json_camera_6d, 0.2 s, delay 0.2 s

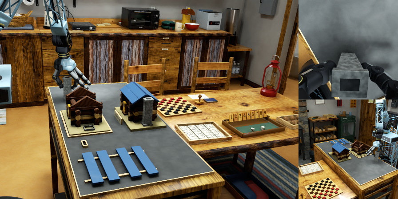R -471 -81 1809, -3 86 51, 99 9 -10, 46, tips 0 -36 176, 30 121 160, 0 33 178, -30 123 159. Camera 1564, 7 -93 -36
{"arm": {"position": [-0.471, -0.081, 1.809], "rotation": [0.135, -0.502, 0.854, 0.990, 0.093, -0.102], "gripper": 0.046, "thumb": [0.000, -0.036, 0.176], "index": [0.030, 0.121, 0.160], "middle": [0.000, 0.033, 0.178], "ring": [-0.030, 0.123, 0.159]}}

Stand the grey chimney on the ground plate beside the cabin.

{"arm": {"position": [-0.471, -0.081, 1.809], "rotation": [0.135, -0.502, 0.854, 0.990, 0.093, -0.102], "gripper": 0.019, "thumb": [0.000, -0.009, 0.168], "index": [0.030, 0.118, 0.162], "middle": [0.000, -0.006, 0.163], "ring": [-0.030, 0.118, 0.162]}}
